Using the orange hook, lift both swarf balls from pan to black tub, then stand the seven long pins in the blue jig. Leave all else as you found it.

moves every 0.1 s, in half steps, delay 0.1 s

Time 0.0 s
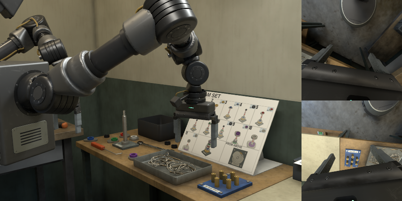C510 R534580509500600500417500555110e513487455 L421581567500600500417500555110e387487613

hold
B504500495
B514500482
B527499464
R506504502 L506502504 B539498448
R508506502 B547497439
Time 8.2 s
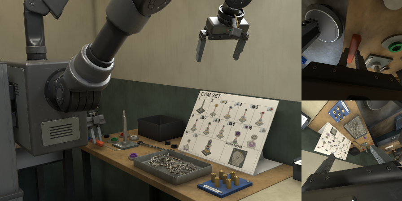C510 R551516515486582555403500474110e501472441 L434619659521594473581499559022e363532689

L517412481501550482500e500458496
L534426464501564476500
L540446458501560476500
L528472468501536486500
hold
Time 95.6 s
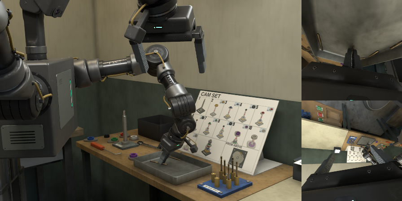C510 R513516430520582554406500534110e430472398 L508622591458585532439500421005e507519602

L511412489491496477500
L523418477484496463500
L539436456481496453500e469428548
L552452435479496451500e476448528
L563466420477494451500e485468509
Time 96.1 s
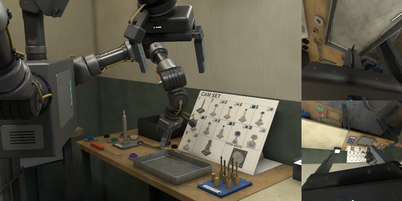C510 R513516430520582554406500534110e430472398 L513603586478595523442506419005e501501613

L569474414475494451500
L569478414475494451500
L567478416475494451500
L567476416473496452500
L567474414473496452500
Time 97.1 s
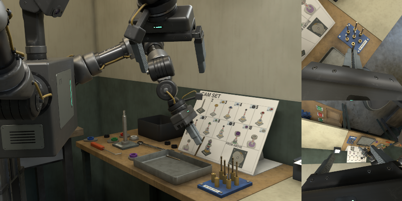C510 R513516430520582554406500534110e430472398 L544590544553583482457508410005e501499608

L548522439469498456500
L530546462476498463500
L515558485480500473500
L504556498489500485500
L500544504496500492500
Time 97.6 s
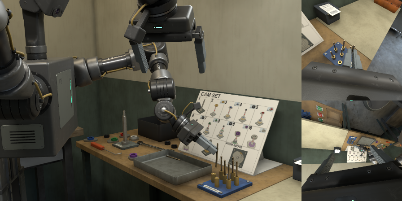C510 R513516430520582554406500534110e430472398 L554595531576556467460500408005e506516606

L498524502
hold
hold
hold
hold
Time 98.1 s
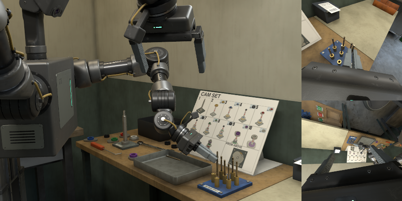C510 R513516430520582554406500534110e430472398 L554601531578553466460500408005e507523608

L500502502
L498506502
L498512502
L498514502e502506496
L500512502e502506496
L500512500e500504496
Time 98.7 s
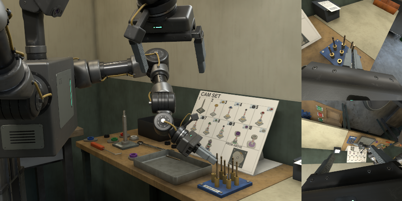C510 R513516430520582554406500534110e430472398 L554603531578553466460500408005e507524608

L500512500
L500512500
L500512500
L500512500
L500512500
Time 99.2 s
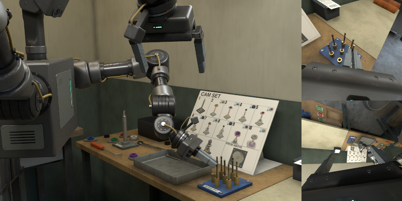C510 R513516430520582554406500534110e430472398 L554606531578553466460500408005e508525607

L500512500
L500514500e498514504
L498514500e500522508
L498510502500500500510
L500506502
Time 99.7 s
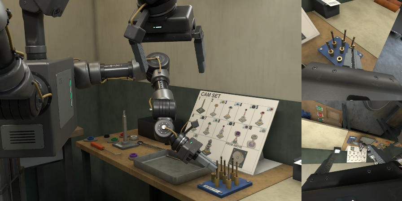C510 R513516430520582554406500534110e430472398 L554609531578553466460500408005e508529607

hold
hold
hold
hold
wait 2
L492486502
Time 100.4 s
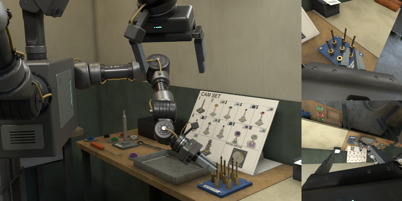C510 R513516430520582554406500534110e430472398 L554610531578553466460500408015e508530608

L484468505
L476438507
L475416512504500504500e490432509
L477408523517502517500e484398499
L479418543530504532500e474378500
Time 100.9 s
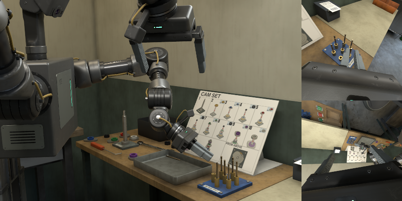C510 R513516430520582554406500534110e430472398 L549597533576555467459501409015e507522610

L475450578537504542500
L468486606539504544500
L465512622539506546500
L466520626537508548500
L464522626535510548500e477474547
